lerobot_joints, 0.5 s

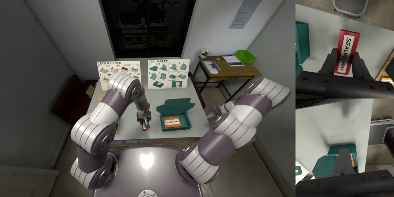R joints 51 49 5 95 25 42 -165, 365 -468 168, 14 29 -95, -99 -3 -15, 0. L joints -31 31 32 102 0 15 35, 357 8 128, 1 0 -100, -6 100 -1, 39. Torso joints 853. Base. Camera 17 -6 871, 60 -2 -80, -4 -100 0
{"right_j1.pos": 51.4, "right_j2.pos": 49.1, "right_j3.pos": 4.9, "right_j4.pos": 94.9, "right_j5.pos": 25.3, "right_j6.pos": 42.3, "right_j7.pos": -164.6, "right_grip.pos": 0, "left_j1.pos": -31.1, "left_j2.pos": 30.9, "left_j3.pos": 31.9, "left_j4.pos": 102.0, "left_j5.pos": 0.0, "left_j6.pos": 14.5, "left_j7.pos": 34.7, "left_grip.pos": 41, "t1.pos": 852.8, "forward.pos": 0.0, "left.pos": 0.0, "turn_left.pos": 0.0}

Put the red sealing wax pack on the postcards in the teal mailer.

{"right_j1.pos": 51.3, "right_j2.pos": 49.1, "right_j3.pos": 4.9, "right_j4.pos": 95.0, "right_j5.pos": 25.3, "right_j6.pos": 42.3, "right_j7.pos": -164.6, "right_grip.pos": 0, "left_j1.pos": -44.0, "left_j2.pos": 43.6, "left_j3.pos": 24.6, "left_j4.pos": 84.7, "left_j5.pos": 1.3, "left_j6.pos": 25.7, "left_j7.pos": 47.2, "left_grip.pos": 35, "t1.pos": 852.8, "forward.pos": 0.0, "left.pos": 0.0, "turn_left.pos": 0.0}
